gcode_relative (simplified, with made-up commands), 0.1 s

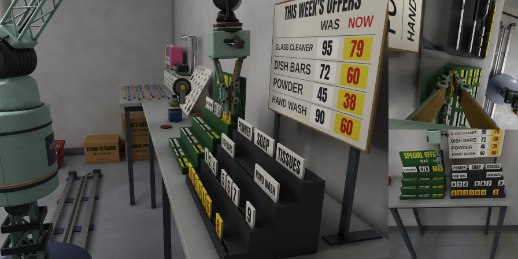R 762 -325 1042, 4 0 -100, -100 1 -4, 4. Camera 430 -1290 1245, 21 94 -26, 98 -22 0

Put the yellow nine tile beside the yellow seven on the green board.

G91 G1 X0.4 Y-0.1 Z-2.3 A0.0 B0.0 C0.0 S0.0
